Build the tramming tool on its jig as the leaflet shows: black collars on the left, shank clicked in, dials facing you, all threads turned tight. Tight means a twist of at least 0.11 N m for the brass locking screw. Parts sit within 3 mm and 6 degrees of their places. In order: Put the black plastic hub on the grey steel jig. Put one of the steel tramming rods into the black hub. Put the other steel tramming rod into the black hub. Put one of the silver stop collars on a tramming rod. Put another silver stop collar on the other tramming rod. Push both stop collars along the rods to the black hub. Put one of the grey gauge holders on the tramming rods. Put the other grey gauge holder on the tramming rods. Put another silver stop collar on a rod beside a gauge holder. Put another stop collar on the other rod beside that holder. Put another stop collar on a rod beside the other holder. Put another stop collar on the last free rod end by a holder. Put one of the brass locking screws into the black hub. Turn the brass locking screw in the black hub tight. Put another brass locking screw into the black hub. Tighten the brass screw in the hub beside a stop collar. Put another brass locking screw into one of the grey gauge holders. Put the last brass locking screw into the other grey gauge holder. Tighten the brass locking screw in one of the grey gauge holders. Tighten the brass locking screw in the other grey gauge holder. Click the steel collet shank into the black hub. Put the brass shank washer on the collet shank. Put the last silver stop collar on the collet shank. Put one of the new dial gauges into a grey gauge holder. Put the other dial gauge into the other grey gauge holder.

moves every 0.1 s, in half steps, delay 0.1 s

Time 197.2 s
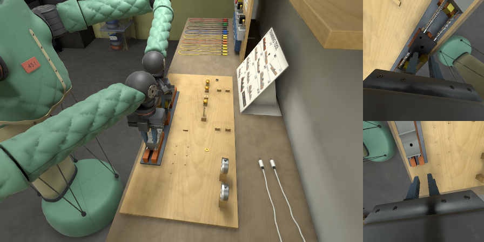C543 R466641383501600500599499486021e385577287 L467658449500600500415500448028e462576573

L496498502500388500500
L498496502500388500500e503506494
L498498502500386500500
L498498502500386500500
L496500502500386500500e502508496
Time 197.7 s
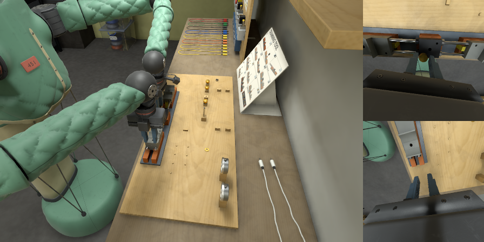C543 R466641383500600500599500486021e385576287 L466658449500600500489500401028e462577573

L500496502500388500500
L498496502500386500500
L498496502500386500500e503506492
L498498502500388500500
L498498502500386500500
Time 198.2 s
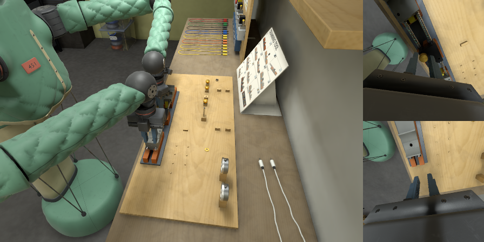C543 R466641383501600500599499486021e385577287 L467657449500600500578500437028e462577573

L496500502500386500500e503510492
L498498502500384500500
L498496502500390500483e503504492
L498498502500422500500
L498496502
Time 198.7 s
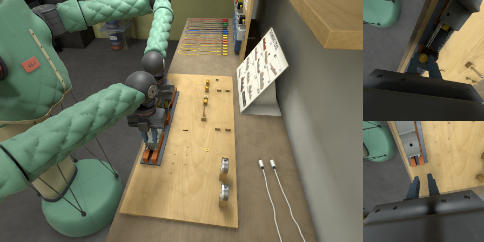C543 R466641383500600500599500486021e385576287 L467658449500600500597500525021e463578573

hold
L498496502498502500500
L498496502500536500500
L498496502500582500500e502502496
L498496502500610500500
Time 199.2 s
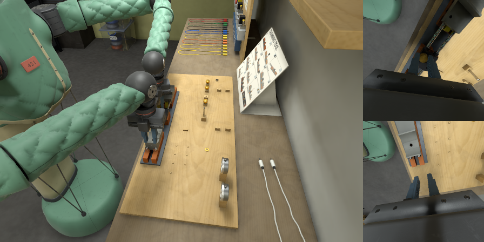C543 R466641383501600500599499486021e385576287 L467658449500600500600500500021e462578573

L498496502500614500500e502502496
L498496502500616500500
L498496502500618500500e503502494
L498496502500620500500
L498496502500618500500e503500492
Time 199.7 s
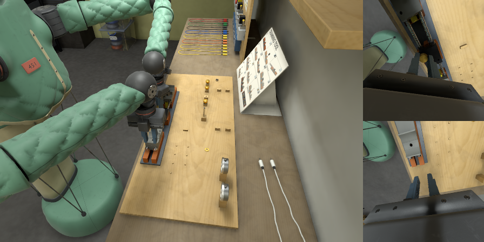C543 R466641383501600500599499486021e385576287 L467658449500600500551501414021e463577573

L498498502498614500500
L498496502500616500500e503504492
L498496502500616498500
L498496502498616500500e501500494
L498496502498604500500
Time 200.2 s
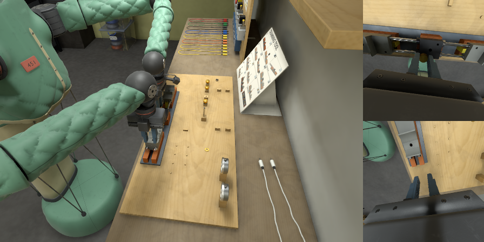C543 R466641383500600500599500486021e385576287 L467658449500600500453500412021e462577573

L498496502500562500500
hold
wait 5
L498494502
hold
hold
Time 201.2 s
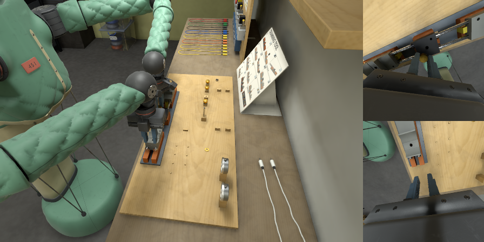C543 R466641383500600500599500486021e385577287 L467658449500600500431500428021e462576573

L496494502500518500500
L496494502500534498500
L496496502498542500500
L498496502498540500500
L498494502500528500500
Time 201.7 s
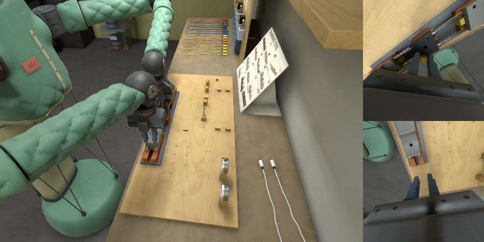C543 R466641383500600500599499486021e385577287 L467658449500600500415500447021e462577573

hold
hold
hold
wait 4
L496494502500514500500e503498492
L496494502500526500500
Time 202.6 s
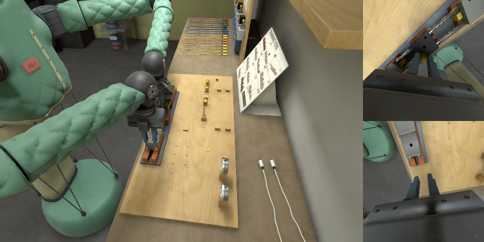C543 R466641383500600500599500486021e385577287 L467658449500600500411500454021e462577573

L496494502500522500500
hold
hold
L498494502
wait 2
L498494502498502500510
L498494502498502500507
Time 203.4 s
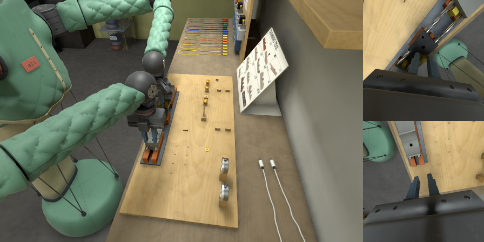C543 R466641383500600500599499486021e385576287 L467658449500600500407500462021e462576573

hold
hold
hold
hold
hold
hold
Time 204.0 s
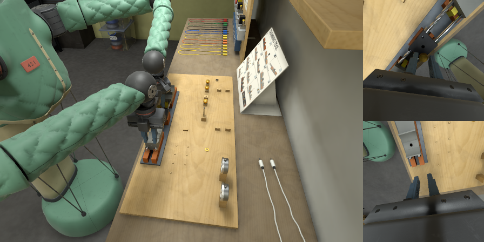C543 R466641383500600500599500486021e385576287 L467657449500600500407499463028e462576573

L498500502
hold
hold
hold
R494496482 L500474504500498500500
R492496461 L505454510500490500500
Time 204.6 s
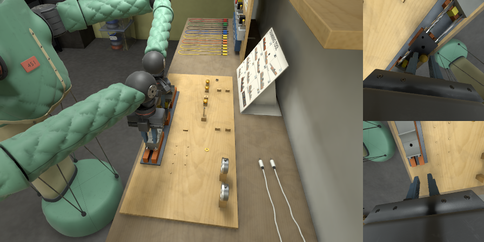C543 R466641382500600500599500486021e384576286 L467656450499600500407499463028e462576573

R490496451 L529464532500458500500e488486525
R490496455 L551492554500424500503e482498542
R496496474 L562506565500400500500e480510546
R499496492 L560508563500390500500e483512538
L551508554500390500500e488510525
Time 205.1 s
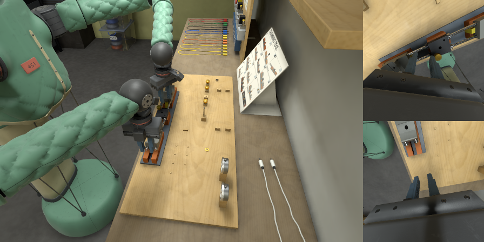C543 R465641373501600500599499486021e377578282 L477653460500600499442499419031e457574584

L544506546500388500500e490508521
L536504539500390500500e491508517
L533502535502388500500
L531502535502390500500
L531504535500388500503e495508511
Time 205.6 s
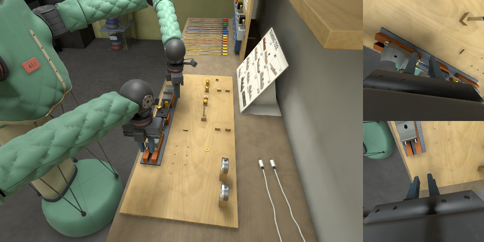C543 R465641373501600500599499486021e377578282 L488655470500600500536500407031e454575590

L531504533500386500500e497508508
L529502532500390500500e497508508
L529502532500390500500e497506506
L529502532500388500500e497506506
L529500530500390500500e498510504
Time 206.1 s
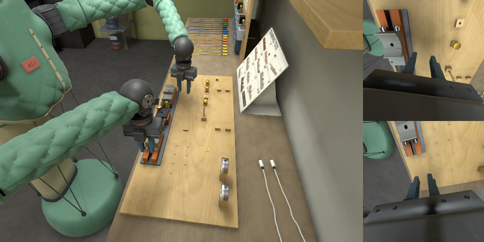C543 R465641373500600500599500486021e377578282 L497656478500600500598500480034e451575595

L529502532500388500500e498508504
L531504535500386500500e498510504
L531502535500388500500e498510504
L535502537500390500500e498508504
L536504539500390500500e500504500
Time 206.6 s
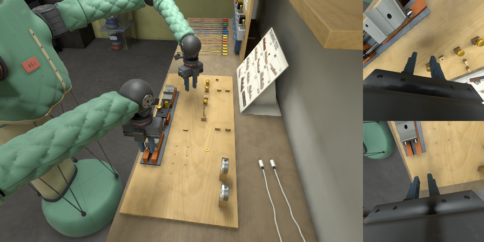C543 R465641373501600500599499486021e377578282 L505658486500600500570500572034e449576598

L542504542500388500500e500504500
L544506546500388500500e498510504
L555508557500388500500e498512504
L560510563500394500500e500516502
L555518555500414500500e504518496
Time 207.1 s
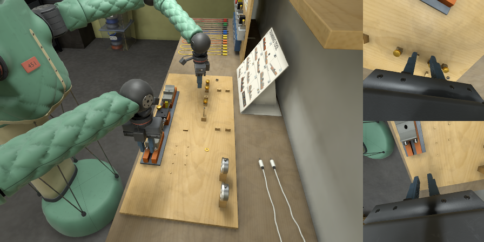C543 R465641373501600500599499486021e377578282 L517660499500600500479500598034e447577602

L540524541500442498500e505516493
L520516522500472498500e507514491
hold
hold
hold
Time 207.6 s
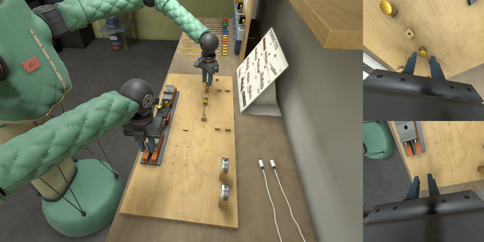C543 R465641373500600500599500486021e377578282 L525664506500600499445501584034e447579602

L498498500
hold
hold
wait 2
R498494502 L498496500
hold
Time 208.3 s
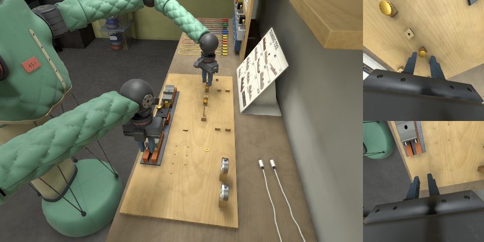C543 R465641373500600500599500486021e377578282 L525664506500600500445501584034e447579602

hold
R498498500
hold
L498502500
L500514498
L500522498
L500526498
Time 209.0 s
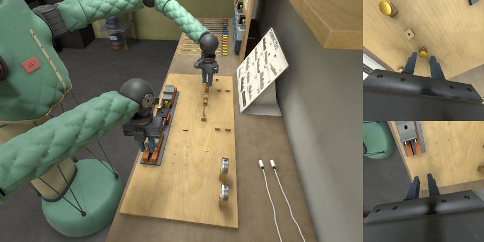C543 R465641373500600500599499486021e377578282 L525667505500600500445500584034e447580602

L500516500
L498508500
hold
hold
L498496502
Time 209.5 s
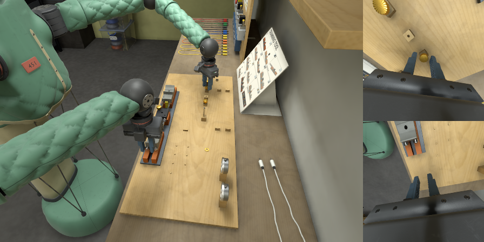C543 R465641373500600500599499486021e377578282 L525670505500600499445501584034e448581601

hold
L498496502500500500476
hold
L498498500
hold
hold
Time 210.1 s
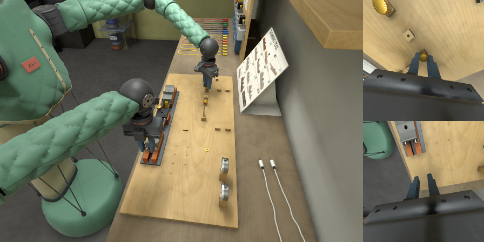C543 R465641373500600500599499486021e377578282 L525669505500600500445500584021e448581601

hold
L498472500
L494448497e507484489
L476442474500500500500e511478483
L453458444e518484472
L430474414e525492462
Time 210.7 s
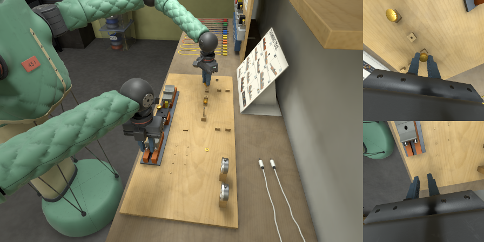C543 R465641373500600500599500486021e377578282 L521661500500600500445500584021e448577601

L416476395e532488449
L410480390
L405480384
L408480388e540496428
L408482390e541490418
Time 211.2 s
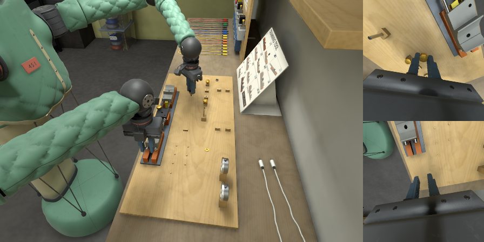C543 R465641373500600500599500486021e377578282 L499656471500600500445500584021e455573588

L408480388e540490414
L410480392e538498412
L419482403e534500413
L433488420e527500425
L451500444
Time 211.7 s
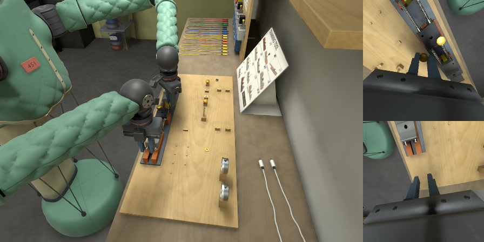C543 R465641373500600500599500486021e377578282 L477652445500600500445500584021e464570568

L469510467
L485512487
hold
L498498502
hold
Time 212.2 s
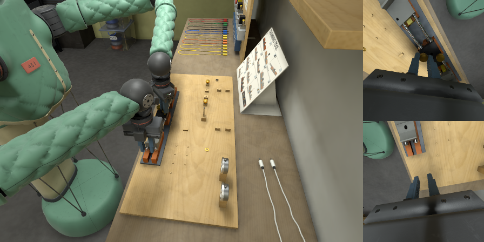C543 R465641373500600500599500486021e377578282 L474654440500600500445500584021e465571563

hold
hold
hold
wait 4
L498498504
hold
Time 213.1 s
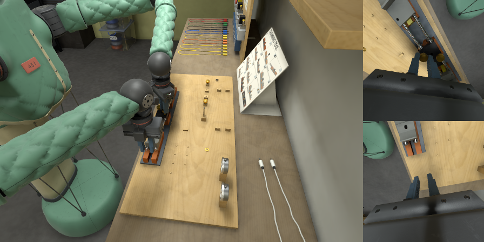C543 R465641373500600500599499486021e377578282 L474654440500600500445500584021e465571563

hold
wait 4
L496498502
L496504502
L496508502
L498510502
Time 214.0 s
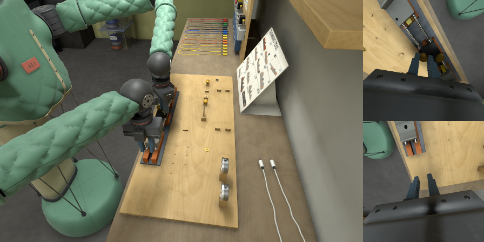C543 R465641373500600500599499486021e377578282 L473656440500600500445500584021e465572563

L498508502
hold
L498498502
hold
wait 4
L498498502500544500500
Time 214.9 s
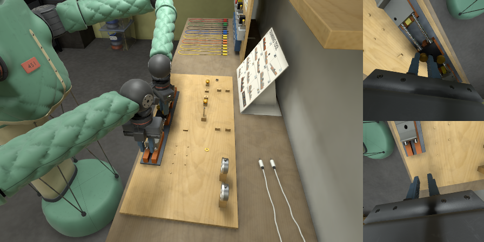C543 R465641373500600500599499486021e377578282 L473657440500600500447500585021e465573563

L498498502500590500500e503510492
L498498502500610500500
L498498502500612500500e503508492
L498498502500612500500
L498498502500614498500e503510492
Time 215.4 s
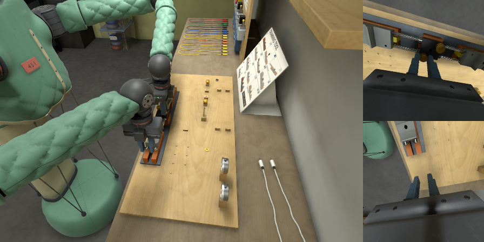C543 R465641373501600500599499486021e377578282 L473657440500600500532500595021e465573564

L498498502500614498500
L498498502500614500500e503510492
L498498502500614500500
L498498502500612500500e503506490
L498498502500612500500
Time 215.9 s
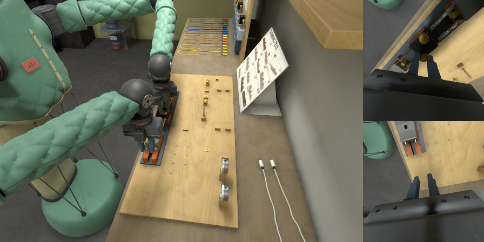C543 R465641373500600500599500486021e377578282 L473657440500600500597500523021e465574564

L498498502500612498500e503508490
L498498502500614498500
L498498502500614500500e503510492
L498498502500600500500
L498498502500574500500
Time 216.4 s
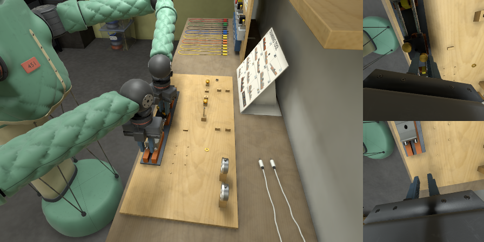C543 R465641373500600500599499486021e377578282 L473657440500600500573500432021e466575564

L498498502500552500500e503506492
L498498502500540500500
L498498502500538500500
L498498502500538500500
L498498502500544500500
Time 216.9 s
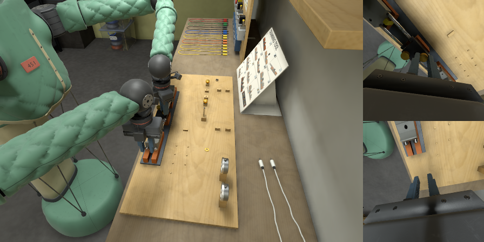C543 R465641373500600500599500486021e377577282 L473657440500600500541500409021e466575564

L498498502500570500500e502502496
L498498502498596500500
L498498502500608500500e503508492
L498498502500612498500
L498498502498614500500e502506496
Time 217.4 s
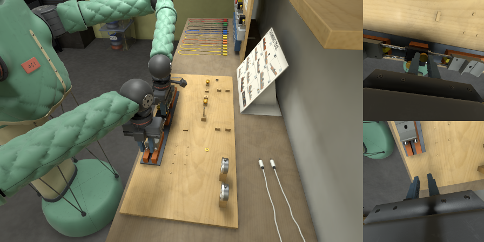C543 R465641373501600500599499486021e377577282 L473657440500600500462500408021e466575564

L498498502500614500500
L498498502500612500500e503510492
L498498502500610500500
L498498504500582500500
L498498504500538500500
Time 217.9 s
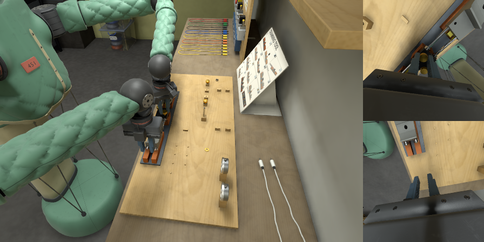C543 R465641373500600500599500486021e377577282 L473657440500600500403500475021e466576564

hold
L498498502
L498498502500500500510
L498498502500500500508
hold
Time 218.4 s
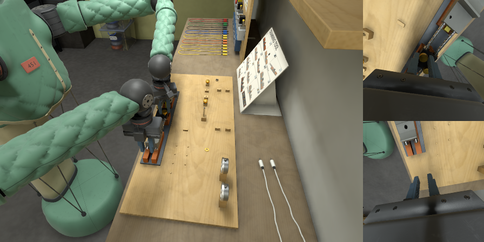C543 R465641373500600500599499486021e377577282 L474657440500600500402500479031e466576564

hold
hold
L496498502500468500500e503500490
L496498502500424500500
L498496502500394498500e502500496
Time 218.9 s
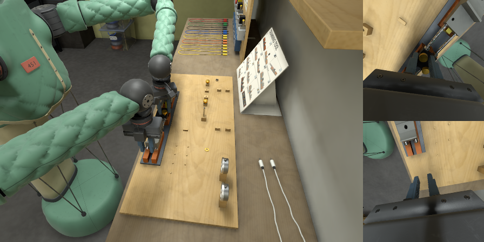C543 R465641373501600500599499486021e377577282 L473657440500600500410500456029e466575564

L498498502500388498500
L498496502500386500500e502502496
L498496502498386500500
L498498502500386500500
L498498502500384500500e503506492
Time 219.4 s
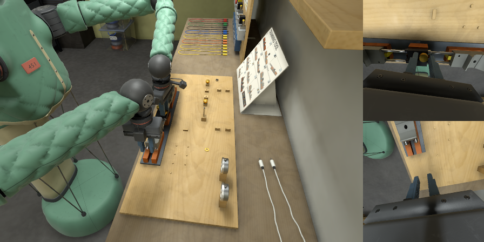C543 R465641373501600500599499486021e377578282 L473657440500600500489500401029e465576564

L498498502500384500500
L498496502500386500500e503502490
L496498502500388500500
L498496502500388500500e503506490
L498498502500388500500
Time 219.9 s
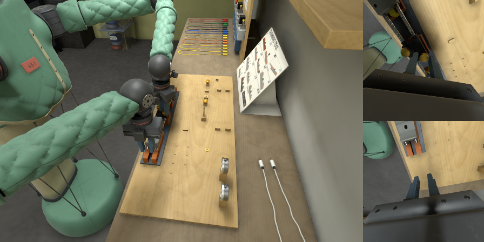C543 R465641373500600500599499486021e377578282 L473657440500600500579500438029e465575564

L498496502500386500500e503504490
L498498502500386500500
L498496502500384500500e503504490
L498498502500386500500
L498496502500386500500e503502490
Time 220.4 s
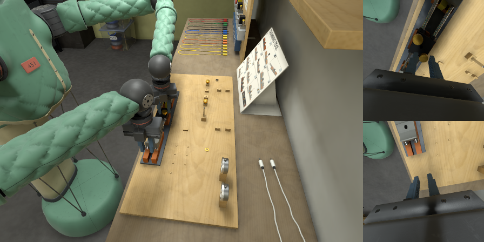C543 R465641373500600500599499486021e377577282 L473657440500600500594500534029e466575564

L498498502498386500500
L498496502498386498500e501502494
L498498502500386500500
L498496502500388500500e503500488
L498498502500386500500
